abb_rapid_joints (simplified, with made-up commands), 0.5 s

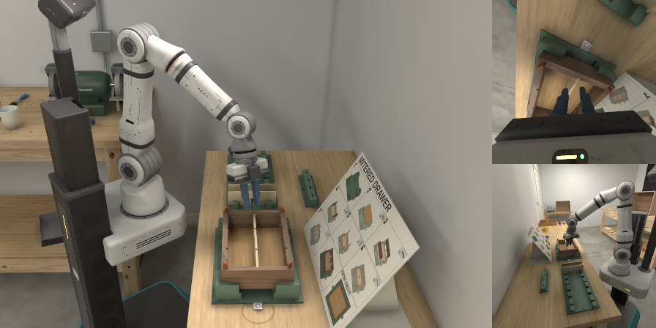R joints 64 1 125 -17 41 45, 206 -398 969, -7 -30 -95, 99 -13 -3, 21. Torso joints 400. Camera -509 -1266 1717, 55 68 -48, 78 -62 1
MoveAbsJ [64.0,1.2,125.0,-17.3,40.7,45.2], v10, fine, tool0;
g_MoveTo 21.3;
Set_torso [399.9];

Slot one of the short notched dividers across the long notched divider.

MoveAbsJ [57.4,-4.4,131.4,-9.3,38.0,26.1], v200, fine, tool0;
g_MoveTo 25.4;
